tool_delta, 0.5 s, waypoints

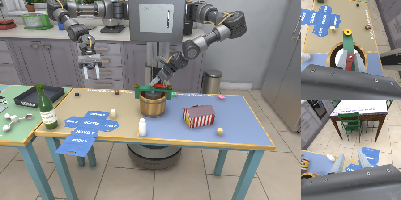R -276 402 863, 25 57 -78, -95 0 -30, 41. L 18 505 1020, -64 73 22, 32 0 95, 23. Base. Camera 702, 0 52 85, 100 -1 0

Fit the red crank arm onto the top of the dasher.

R500500500 L500500500500500500512 B500500500
